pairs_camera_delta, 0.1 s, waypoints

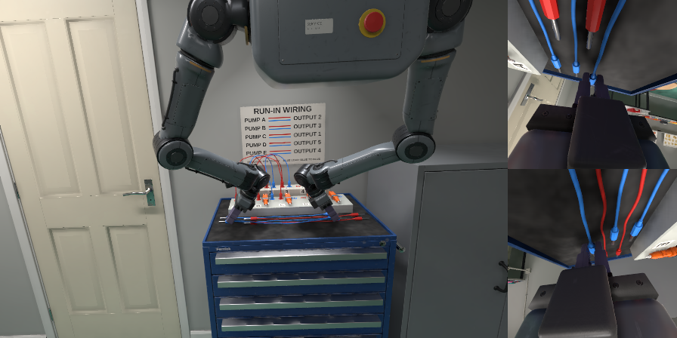R 316 186 1002, 59 78 22, 1 -28 96, 13. L -93 199 1020, -53 80 27, 1 32 -95, 13. Base. Camera 463, -5 -97 -23

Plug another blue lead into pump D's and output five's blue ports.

R: position x=+8 y=-40 z=+16 rotation rx=+15.8 ry=+1.4 rz=+19.2 grip=-12 | L: position x=+8 y=-50 z=+14 rotation rx=+37.4 ry=-11.2 rz=-16.8 grip=-13 | base forward=+0 left=-1 turn_left=+0.0
